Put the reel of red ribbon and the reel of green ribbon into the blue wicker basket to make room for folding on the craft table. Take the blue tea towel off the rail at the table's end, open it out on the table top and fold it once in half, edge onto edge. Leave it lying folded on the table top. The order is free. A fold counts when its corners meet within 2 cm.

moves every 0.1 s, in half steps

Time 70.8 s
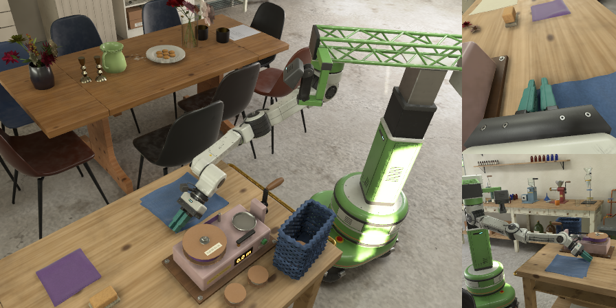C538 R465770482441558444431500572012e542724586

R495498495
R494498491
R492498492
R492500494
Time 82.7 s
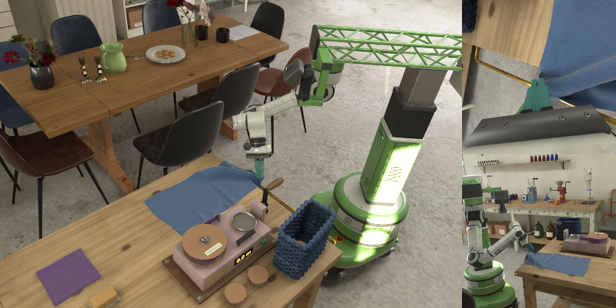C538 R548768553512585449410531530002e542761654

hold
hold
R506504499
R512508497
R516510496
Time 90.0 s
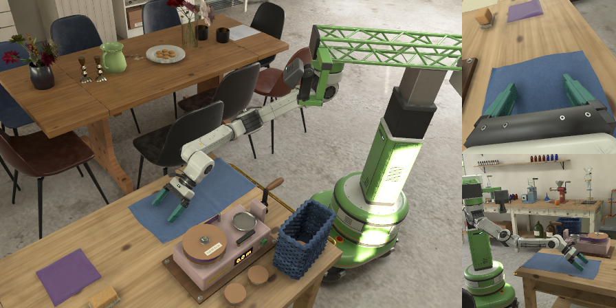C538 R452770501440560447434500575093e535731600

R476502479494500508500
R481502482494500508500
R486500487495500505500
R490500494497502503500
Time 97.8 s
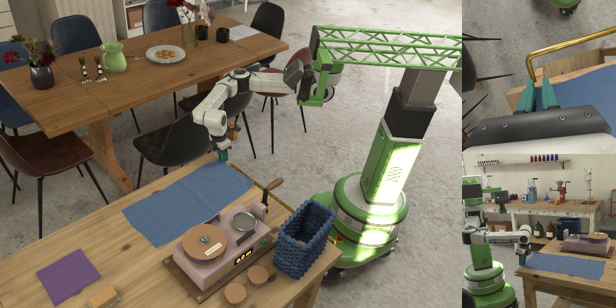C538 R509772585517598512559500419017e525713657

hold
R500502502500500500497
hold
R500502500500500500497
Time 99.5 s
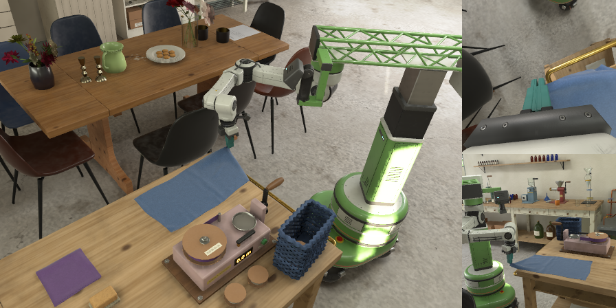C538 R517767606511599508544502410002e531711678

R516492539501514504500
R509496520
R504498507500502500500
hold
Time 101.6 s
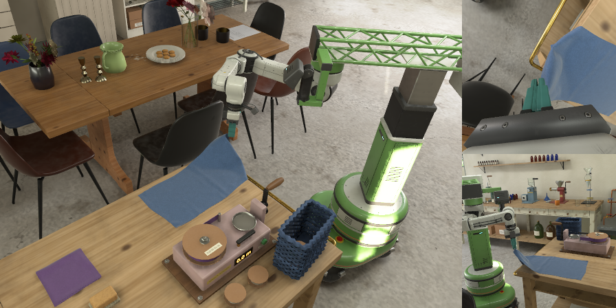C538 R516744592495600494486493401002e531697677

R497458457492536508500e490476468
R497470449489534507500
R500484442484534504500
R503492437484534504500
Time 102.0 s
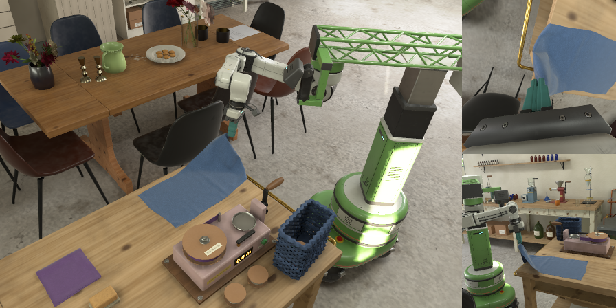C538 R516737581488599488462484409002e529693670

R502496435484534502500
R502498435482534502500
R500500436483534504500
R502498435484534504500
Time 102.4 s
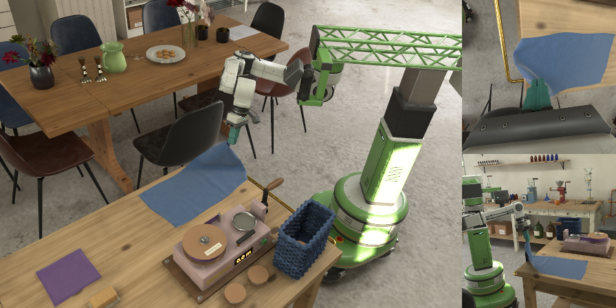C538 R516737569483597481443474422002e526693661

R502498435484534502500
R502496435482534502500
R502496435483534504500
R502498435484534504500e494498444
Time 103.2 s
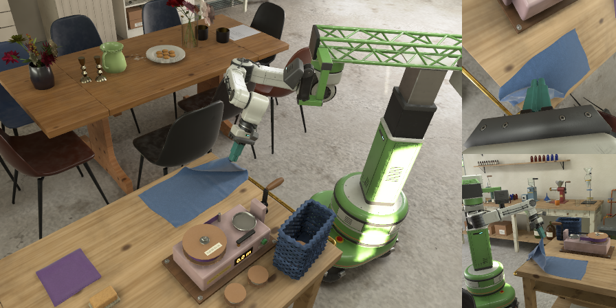C538 R516736540466589471414458471002e524692638

R472488454480532501500
R461484460477530500500
R454482464475528498500
R448480466475528498500
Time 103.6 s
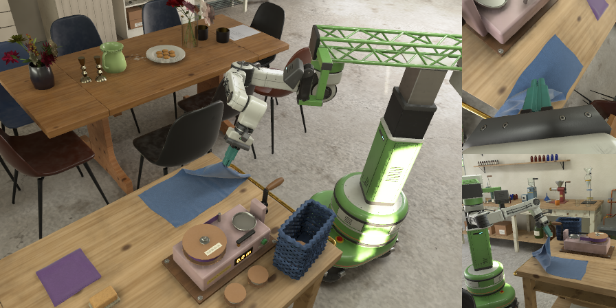C538 R508733531459584465410456498002e524693633

R448480466477530498500
R450480465477530498500
R448480468475530498500
R449482470475528498500
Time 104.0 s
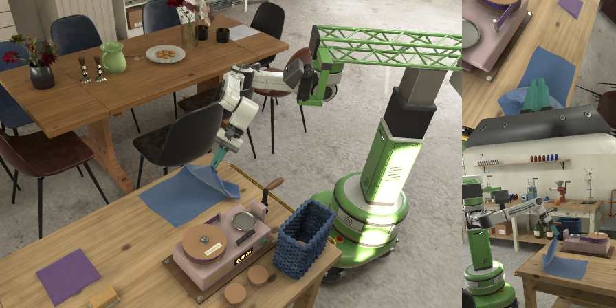C538 R497729523453579461412460525002e524694628

R449488470477528498500
R446498475475528498500
R446510481472526497500
R443518488472526497500
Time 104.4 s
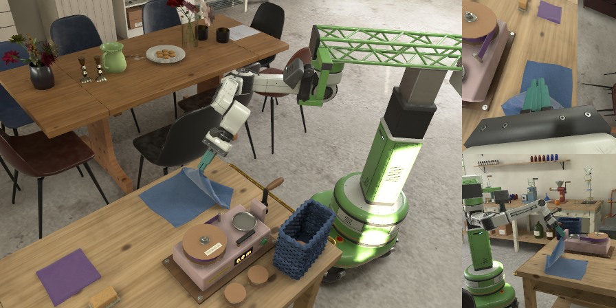C538 R485729518446572457419469549002e524698625

R442524490472526495500
R432530493472524495500
R423538497472522495500
R417540498472522495500
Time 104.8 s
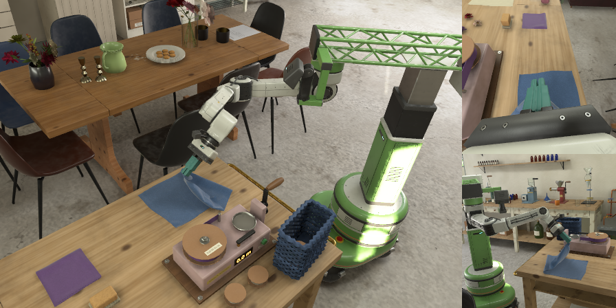C538 R471735516441566453428485568002e524706624

R414540501472522495500
R414538503472520495500
R420536504474518494500
R439528503479514497500
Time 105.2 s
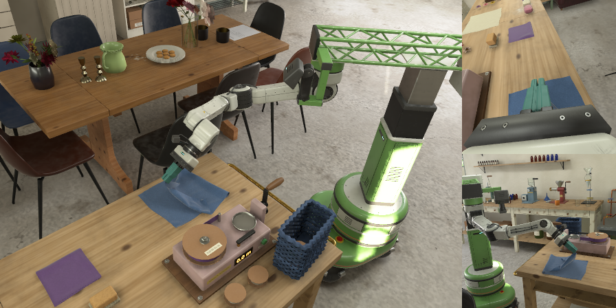C538 R453744516437559450439503580002e525715621

R459518500485510498500
R480508501
R494502500498502500500
R500498500
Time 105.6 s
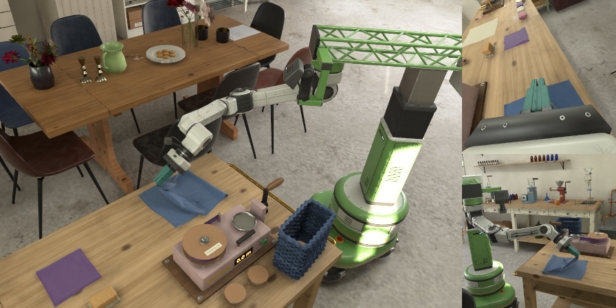C538 R447746517435556449443509582002e526717619

hold
hold
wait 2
R493508506505498503500
R485518514510494508500
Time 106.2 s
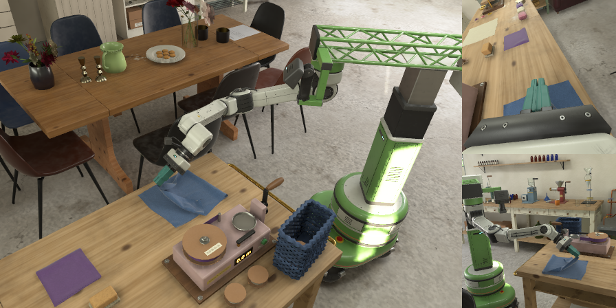C538 R446747517435556449443507582002e526717619

R474532521513490511500
R467540525516488513500
R466540521508494506500
R469536514498502499500
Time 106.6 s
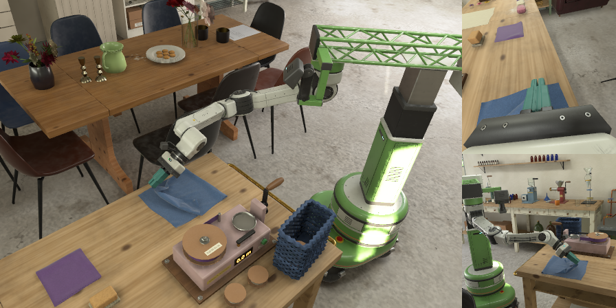C538 R440755521434556450437496578002e526720619

R467536506490508494500
R466536503487512491500
R470530504487512491500
R478526503490508494500
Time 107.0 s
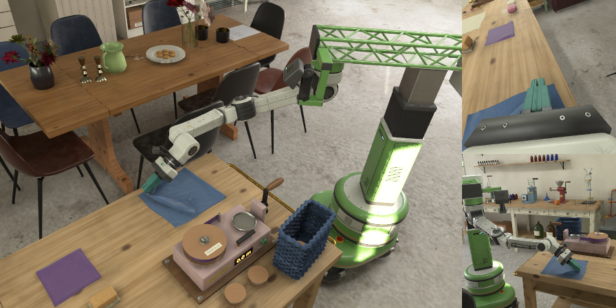C538 R433762522434556450443506582002e529723612

R488516501495504497500
hold
R500498500
hold
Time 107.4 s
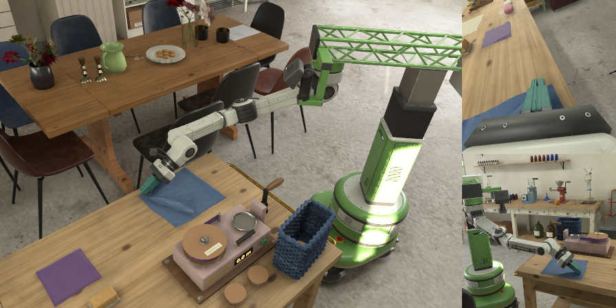C538 R431764523434556450445509583002e530724609

R500498502500500500532
hold
hold
hold
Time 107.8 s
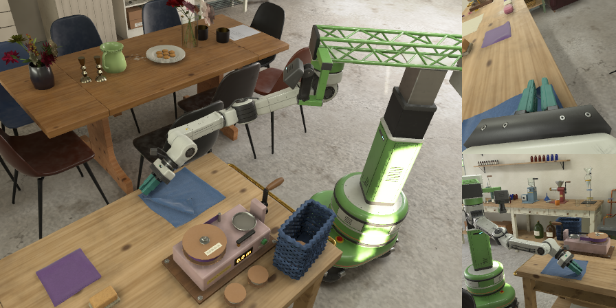C538 R432764523434556450445509583018e530724610

hold
hold
hold
hold
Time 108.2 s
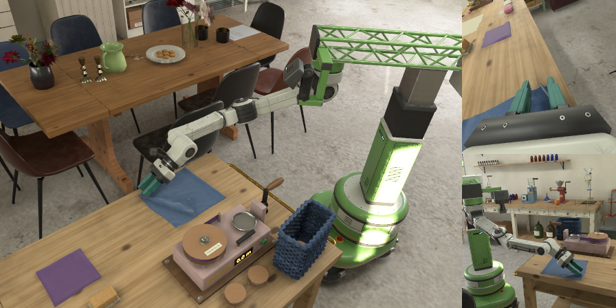C538 R432764523434556450445509583034e530724610

hold
hold
R500498500
R503484505
R509468512
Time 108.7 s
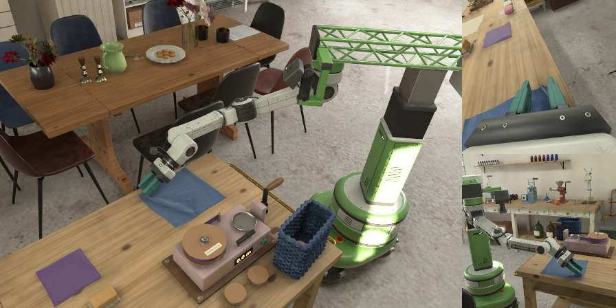C538 R432763523434556450445509583034e529724611

R517450516503498497500
R528440512508494492500
R537430507513490486500
R542428504516488483500
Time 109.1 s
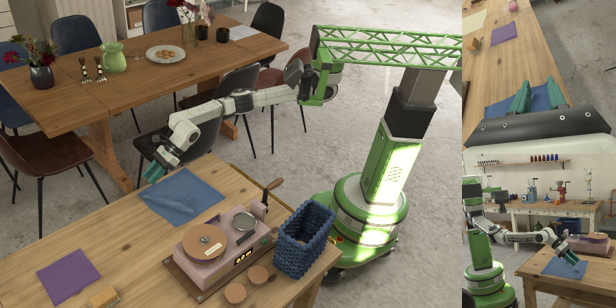C538 R438749526440563451441507581034e526718618

R537436501515490486500
R527454501510492489500
R515476500504496493500
R506492500
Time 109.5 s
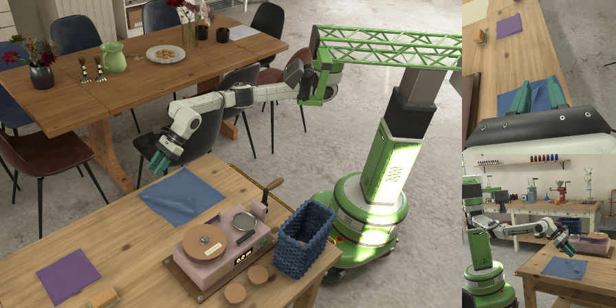C538 R443741526447570453438506578034e525710618

hold
hold
R504500501499502494500
R513502501497506488500
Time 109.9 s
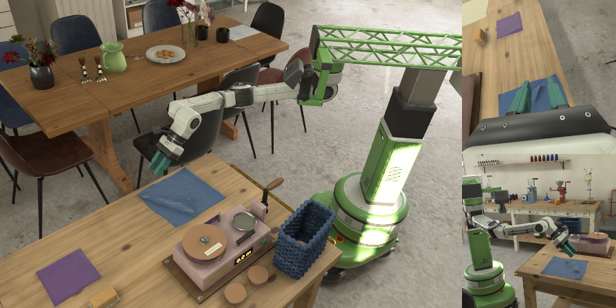C538 R444741526449572453439509579034e525710618

R521504503493510481500
R526508506489514474503
R530510505488516470500
R533508502488516470500
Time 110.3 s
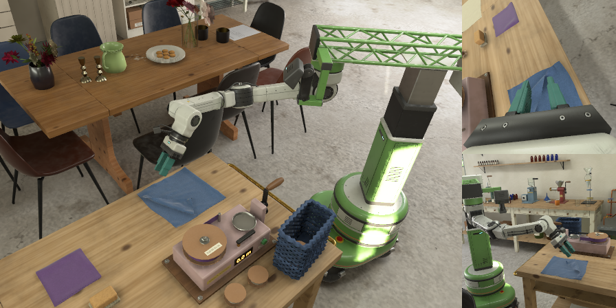C538 R450743527458577452451525583034e525711619

R534508504488518470500
R533508506488518468500
R532508504488516468500
R532508504488516470504
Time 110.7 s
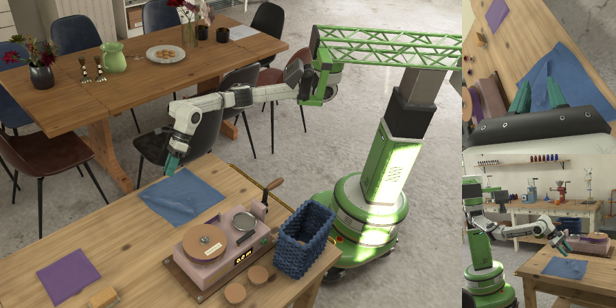C538 R457745528470581449470542585038e525713621

R532508504488516470500
R532508502488516470500
R533508500488516468500
R533508500488516468500
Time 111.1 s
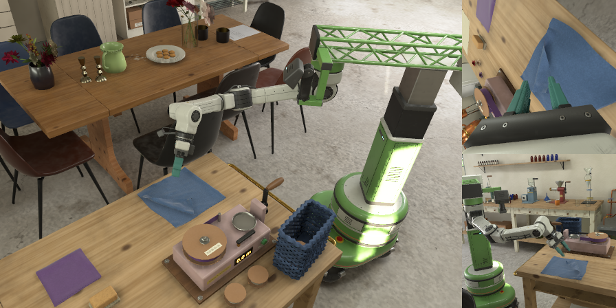C538 R464747528482582445491554584038e525716623

R531510500488516468500e503530503
R531512500491518471503e503532505
R539520498493524479500e500530523
R543526497497528488500e501530535
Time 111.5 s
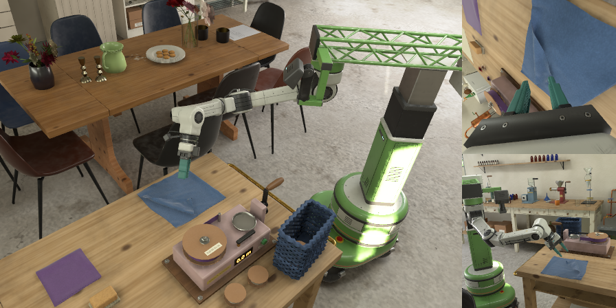C538 R471750528488581442515559579041e525723626

R546534494501530496500e502530531
R544534493503530497500e503526520
R534528495504526499500
R522518497502518500500
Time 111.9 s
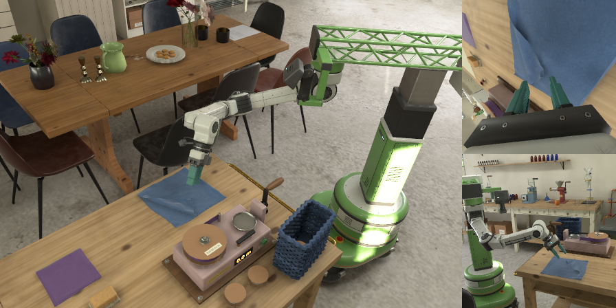C538 R479756527478582447530558576041e526728631

R512508497
hold
R500500500
hold
R500500500502500500497
R501504498503504497500
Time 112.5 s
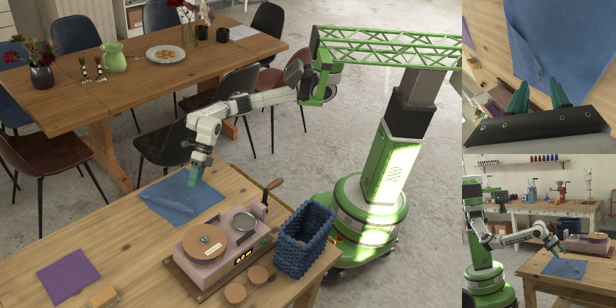C538 R480758527477582448533557575041e526728631

R500508494509508494500
R498514490515514492500
R497518486520518489500
R498522486522520488500
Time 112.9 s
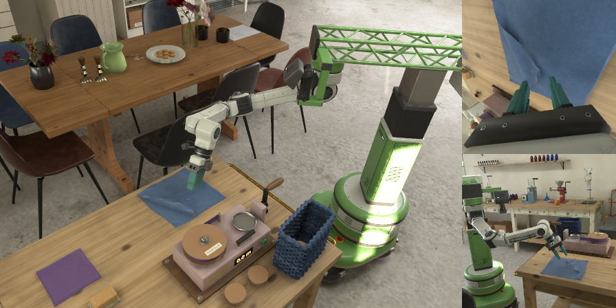C538 R480760525477587456541549577041e526724623

R498522486522522488500
R499518490520520489500
R500514492514514490496
R498516490509508496500
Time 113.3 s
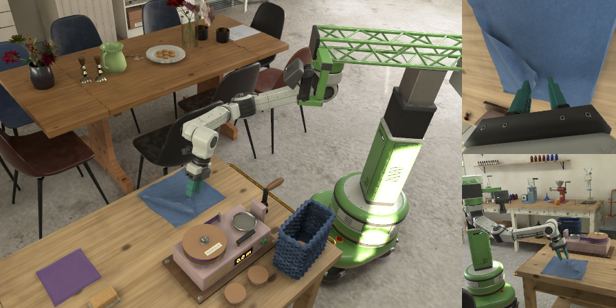C538 R479765522481595474557532575035e528719611

R495520489504504499496
R493522489
R494520491500500500500
R497512495
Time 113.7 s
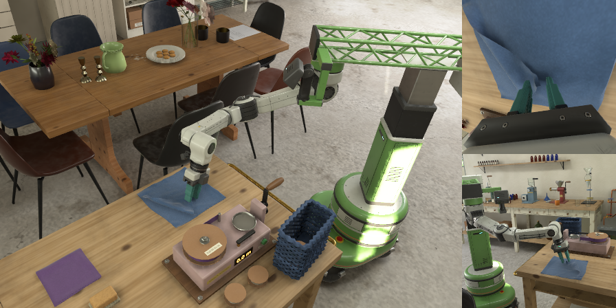C538 R478770520481595476559530575031e530719606

hold
hold
hold
R500498498500500500497
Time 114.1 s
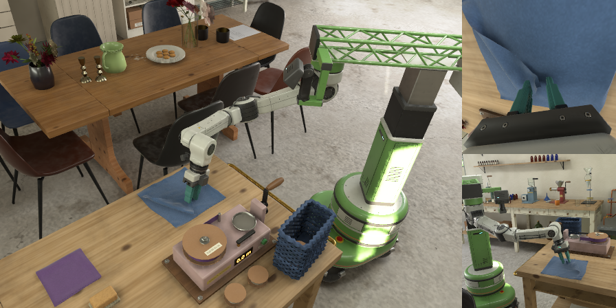C538 R478770520481595476559530575031e530719605

R499498496498500500500
R499498496
R497500497
R497500495500500500497
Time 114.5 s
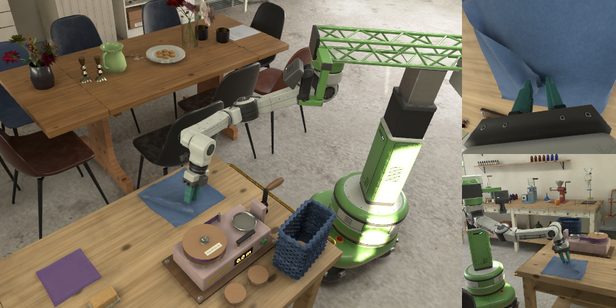C538 R477770519481595475559531575025e530719605

R497500495
R497500497500500500497
hold
R500498500500500500497
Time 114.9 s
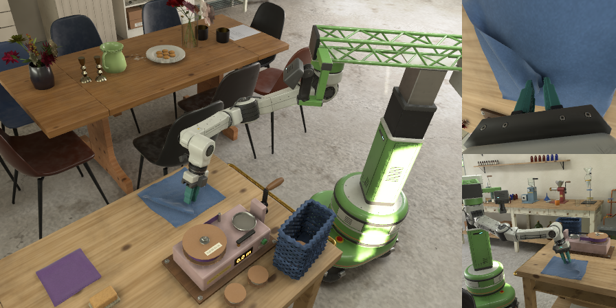C538 R477770518481595475559531575019e531719603

hold
R500500502500500500497
hold
R500500500500500500497
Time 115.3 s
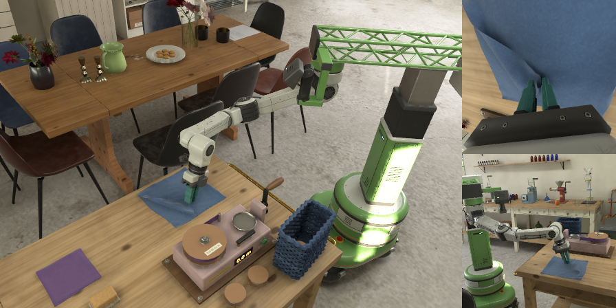C538 R477770518481595475559531575013e531719603

hold
R500498500500500500497
hold
R500498500500500500497
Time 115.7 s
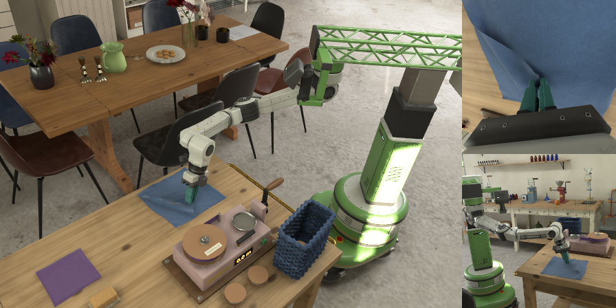C538 R477770518481595475559531575007e531719603

R500500500
hold
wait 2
R500490498500496506500
R496478493497490513500
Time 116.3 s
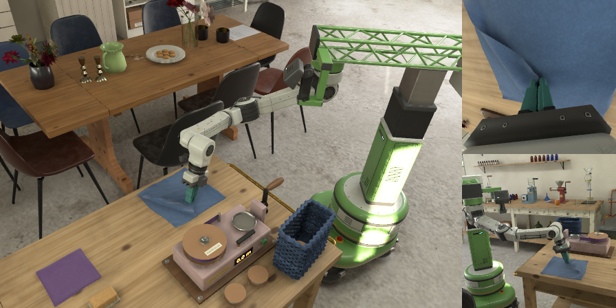C538 R477770518480595475557532576007e531719604

R495468487495484520500
R493466481492480525500
R492468475490478527500
R490474469491478529500
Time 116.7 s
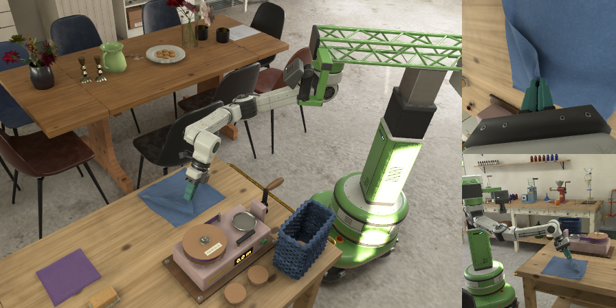C538 R475763514468589467540544580007e529718609

R491480465491476529500
R489486466491476529500
R489492464491478529500
R490496459491478529500
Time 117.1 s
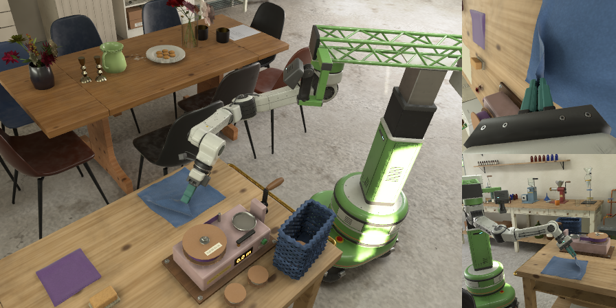C538 R473760507457578455515556582007e529720610

R489502457491478529500
R488510453492480527500
R488520452493482522500
R488524452493484520500
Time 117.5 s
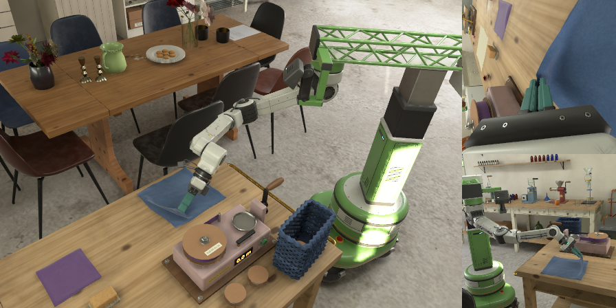C538 R470762497451566444491561579007e531724607

R490524459494488518500
R493518471495490514500
R496510484
hold
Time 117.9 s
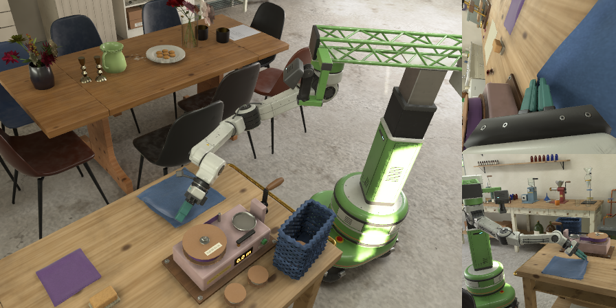C538 R468766490449559438480562576007e533727602

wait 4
R500498500500500500517
hold
hold
hold
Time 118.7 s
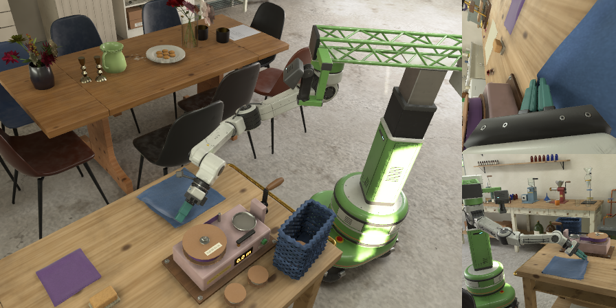C538 R468766490449559438480562576007e533727602

hold
hold
hold
hold
R502496500
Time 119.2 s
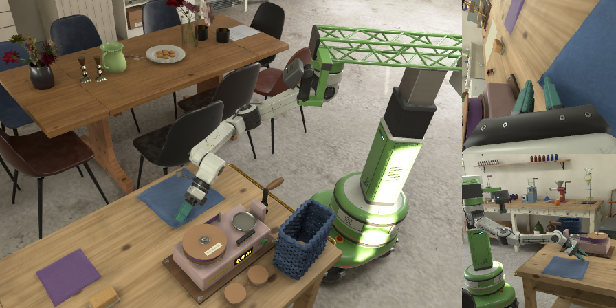C538 R468766490449559438480562576024e533727602

R502484501
R502470501500500500506
R503462505502498500500
R505458511504496501517
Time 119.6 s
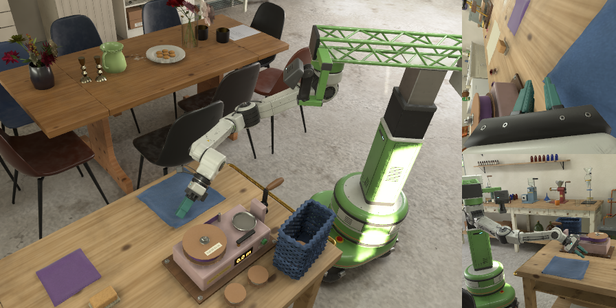C538 R469760491450560438479561576028e532724603

R503456526513492503500
R503456543523486502521
R505456552528482503500
R504456557530480505516
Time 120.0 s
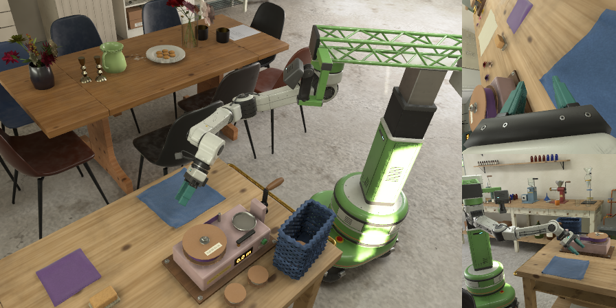C538 R470751500454568443469547582058e529718609

R504456557532478504500
R505454559532478504516
R503454561532480502500
R503454559532480502515
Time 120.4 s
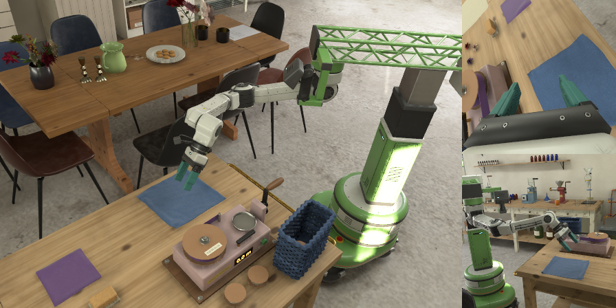C538 R471741513460579454455526585082e526709614

R502454557530480503500
R504458555528482503507
R503466543522486505500
R502476531517490502500
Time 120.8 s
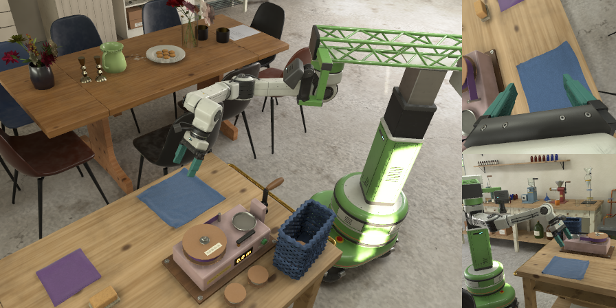C538 R471733523462586464444509582094e525700618

R502486516510494499500
R501494506
hold
R500500500
hold
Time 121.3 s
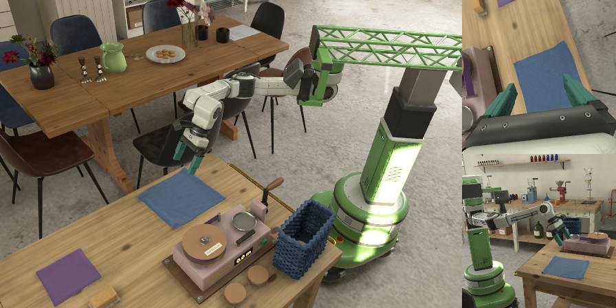C538 R471732525463587466442507581094e526698618

R492500502496504501500
R481502505492510500500
R463506507485516500500
R449508511479522499500
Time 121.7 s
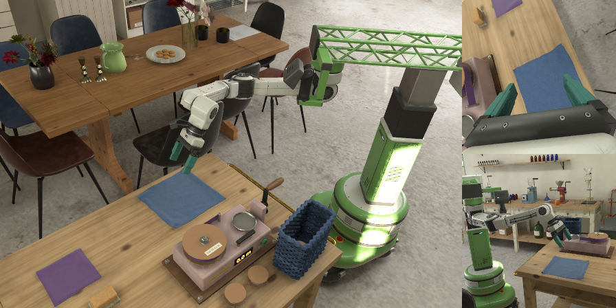C538 R465733526460584463450514585094e525700619

R439508513475526500500
R437508514473526501500
R437510514473526501500
R438510516473528501500
